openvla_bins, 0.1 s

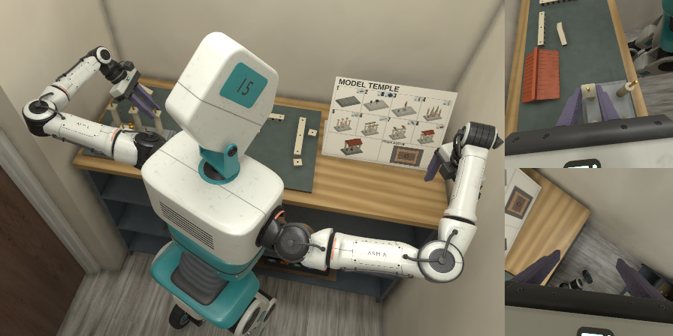R 532 81 1099, 7 59 81, 26 77 -59, 128. L -362 -208 1437, 53 59 60, -19 78 -60, 33. Base. Camera 2030, 2 -61 -79

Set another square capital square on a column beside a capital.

128 128 128 128 128 128 255 128 128 128 128 128 128 90 128 128 128
